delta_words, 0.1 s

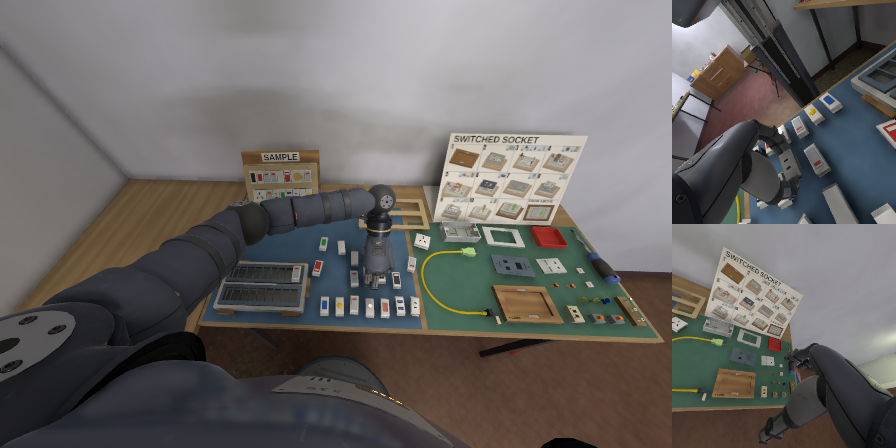R 527 305 122, 0 100 0, 46 0 89, 96, tips 15 -12 123, 21 106 124, 4 106 125, -13 107 122, -28 104 102. L 91 593 269, 0 100 0, 2 0 100, 41, tips 15 -19 124, 23 -75 125, 6 -75 125, -10 -40 59, -21 -41 53. Base. Camera 656, 0 80 60, 100 0 0

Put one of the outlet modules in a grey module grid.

R left 1 L left 47 up 32 near 10 tipaway 0 close 15t500493499i500503500m500504499r500500500l500500500 B500500500
